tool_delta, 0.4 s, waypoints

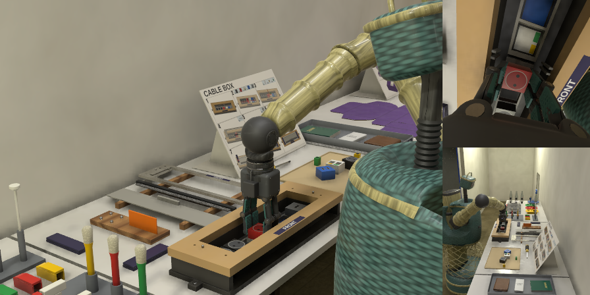R 81 649 1412, 1 100 0, 80 0 -61, 44. Base. Camera 698, -1 30 95, 100 2 0

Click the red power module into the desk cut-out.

R499500521499500500491 B500500500
